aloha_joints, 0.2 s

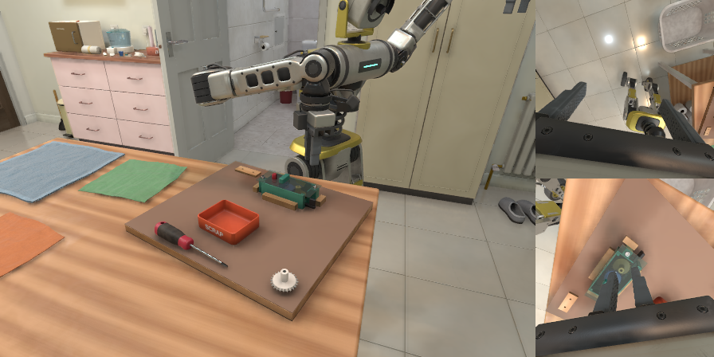R joints 103 105 -86 131 -82 104 141, 251 -408 1070, 0 0 -100, 91 -41 0, 21. L joints -20 147 49 71 139 -114 28, 386 265 1375, 0 0 -100, 0 -100 0, 110. Torso joints 464. Base. Camera 733 -957 1400, -67 57 -47, 65 76 0
[-0.357, 2.561, 0.860, 1.243, 2.426, -1.988, 0.483, 1.00, 1.791, 1.835, -1.507, 2.284, -1.434, 1.816, 2.453, 0.19, 0.464, 0.000, 0.000, 0.000]

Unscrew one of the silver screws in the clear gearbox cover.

[-0.358, 2.562, 0.860, 1.243, 2.426, -1.988, 0.482, 1.00, 1.762, 1.829, -1.540, 2.285, -1.468, 1.765, 2.497, 0.19, 0.464, 0.000, 0.000, 0.000]
